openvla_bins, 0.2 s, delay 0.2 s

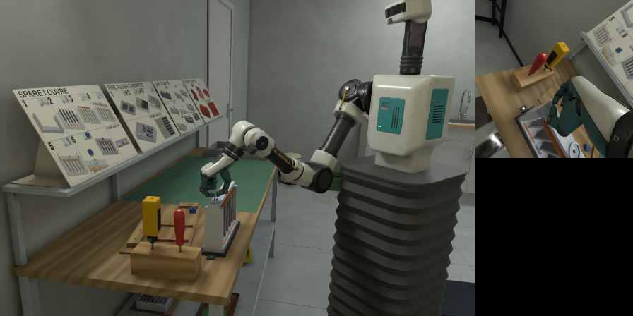R -72 124 1135, -2 97 24, -94 6 -32, 0, tips 17 35 106, 19 54 107, 7 44 68, -10 41 61, -21 40 56. Base. Camera 580, 2 -97 -23

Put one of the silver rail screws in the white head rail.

128 130 128 128 128 128 1 128 128 128 128 128 128 128 128 128 128 128 128 128 128 128 128 128 128
